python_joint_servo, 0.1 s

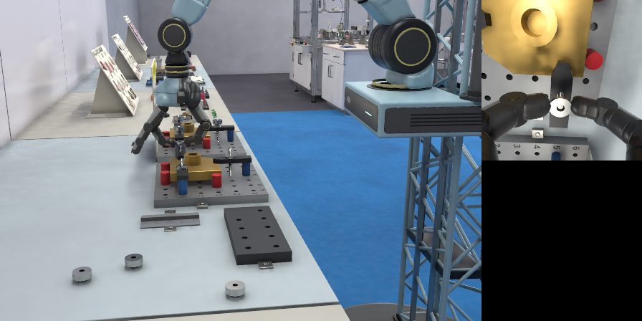R joints -5 31 -3 119 3 31 -6, 626 19 85, 0 0 -100, 100 9 0, 20, tips 0 -24 158, 30 110 168, 0 19 160, -30 112 168. Torso joints 538. Base. Camera 521 1415 427, -4 -96 -27, -100 4 -1
arm.servo_j([-0.079, 0.534, -0.056, 2.070, 0.059, 0.534, -0.110])
arm.gripper.move(0.020)
arm.move_thumb(0.000, -0.024, 0.158)
arm.move_index(0.030, 0.110, 0.168)
arm.move_middle(0.000, 0.019, 0.160)
arm.move_ring(-0.030, 0.112, 0.168)
torso.move(0.538)
base.move(0.000, 0.000, 0.000)

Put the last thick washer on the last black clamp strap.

arm.servo_j([-0.077, 0.557, -0.053, 2.071, 0.061, 0.510, -0.112])
arm.gripper.move(0.005)
arm.move_thumb(0.000, -0.022, 0.157)
arm.move_index(0.030, 0.109, 0.169)
arm.move_middle(0.000, 0.016, 0.159)
arm.move_ring(-0.030, 0.116, 0.164)
